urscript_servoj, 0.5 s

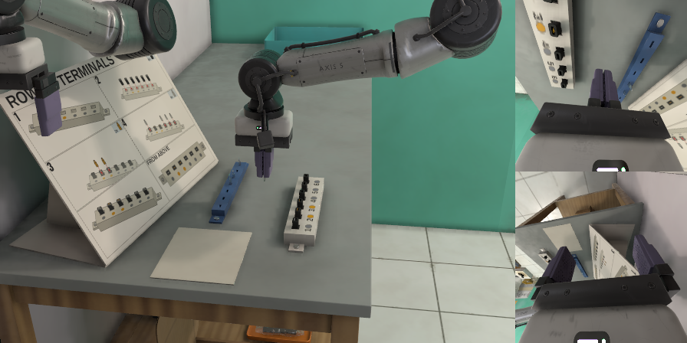R joints 22 -10 12 96 -15 -115 -14, 507 -246 265, 0 0 -100, 0 -100 0, 94. L joints 29 22 -99 103 25 -78 94, 200 30 75, 0 0 -100, 0 -100 0, 1. Torso joints 581. Camera 1155 193 519, -89 -16 -42, -17 99 -2
servoj([0.3821, -0.1675, 0.2099, 1.6749, -0.2548, -2.0107, -0.2470]) # right
rq_move(0) # right
servoj([0.5008, 0.3778, -1.7322, 1.7985, 0.4428, -1.3625, 1.6389]) # left
rq_move(252) # left
set_torso([0.581])

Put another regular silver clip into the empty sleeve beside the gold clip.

servoj([0.5176, 0.5406, -1.7357, 1.8566, 0.4475, -1.2721, 1.5852]) # left
rq_move(255) # left
